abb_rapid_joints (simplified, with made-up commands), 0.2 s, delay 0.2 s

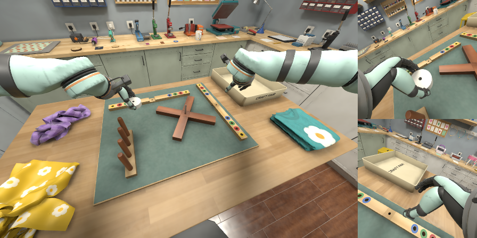R joints 111 70 -94 104 -151 106 -71, 608 -289 164, 43 11 -90, 26 -97 1, 59, tips 13 3 105, 20 75 105, 5 76 105. L joints 120 72 -101 119 -129 64 -91, 544 135 164, 9 -36 -93, -97 -26 0, 51, tips 13 -8 105, 20 -72 105, 6 -72 105. Torso joints 196. Base. Head -5 37. Camera 177 -7 455, 67 -6 -74, -8 -100 1
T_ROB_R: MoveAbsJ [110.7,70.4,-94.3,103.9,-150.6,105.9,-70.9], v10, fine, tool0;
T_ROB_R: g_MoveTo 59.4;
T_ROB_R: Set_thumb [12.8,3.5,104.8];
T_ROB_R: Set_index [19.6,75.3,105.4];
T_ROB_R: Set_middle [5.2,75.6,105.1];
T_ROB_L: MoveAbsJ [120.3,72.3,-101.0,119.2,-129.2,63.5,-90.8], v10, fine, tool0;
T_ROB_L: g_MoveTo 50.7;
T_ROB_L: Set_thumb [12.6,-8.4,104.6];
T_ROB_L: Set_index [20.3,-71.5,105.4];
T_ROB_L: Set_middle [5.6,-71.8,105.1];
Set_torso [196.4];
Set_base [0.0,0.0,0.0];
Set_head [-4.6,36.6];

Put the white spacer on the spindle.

T_ROB_R: MoveAbsJ [110.7,70.4,-94.3,103.9,-150.6,105.8,-70.9], v10, fine, tool0;
T_ROB_R: g_MoveTo 59.9;
T_ROB_R: Set_thumb [12.9,3.3,104.8];
T_ROB_R: Set_index [19.6,75.5,105.4];
T_ROB_R: Set_middle [5.2,76.1,105.1];
T_ROB_L: MoveAbsJ [119.1,55.1,-99.0,109.3,-132.0,66.5,-83.6], v400, fine, tool0;
T_ROB_L: g_MoveTo 36.2;
T_ROB_L: Set_thumb [12.7,-16.2,104.4];
T_ROB_L: Set_index [20.0,-68.8,105.4];
T_ROB_L: Set_middle [5.5,-68.3,104.9];
Set_base [0.1,0.2,0.0];
Set_head [-4.5,36.5];
